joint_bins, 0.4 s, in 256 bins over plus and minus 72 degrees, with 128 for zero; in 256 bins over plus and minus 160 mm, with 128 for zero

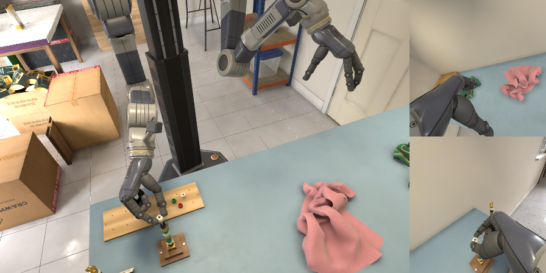R joints 4 9 9 99 -19 -55 79, 559 -345 989, 66 18 -72, 27 -96 0, 3, tips 15 32 124, 16 57 125, 6 44 69, -10 42 61, -21 40 55. L joints -31 41 34 107 -29 -97 1, 536 200 1121, 8 -4 -100, -94 -34 -6, 96, tips 15 12 123, 21 -106 124, 4 -106 125, -13 -107 122, -28 -104 102. Torso joints 702. Base. Camera 863 -360 1485, -64 33 -69, 52 85 -8

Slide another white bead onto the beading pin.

128 127 128 126 127 131 130 0 128 128 128 128 128 128 128 128 128 128 128 128 128 128 128 128 128 128 128 128 128 128 255 128 128 128 128 128 128 128 128 128 128 128 128 128 128 128 128 128 128 128
